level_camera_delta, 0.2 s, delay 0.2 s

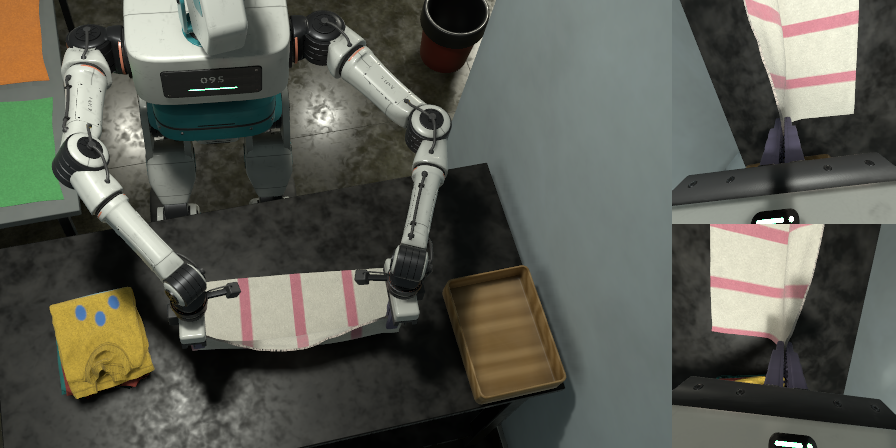R -155 1756 552, 3 100 -9, 13 -10 -99, 3. L 250 1757 606, 0 99 -11, -13 10 99, 4. Base. Camera 1882, 7 90 43, 100 -7 0

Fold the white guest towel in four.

R502521485495500499497 L503520484496500500502 B500500500
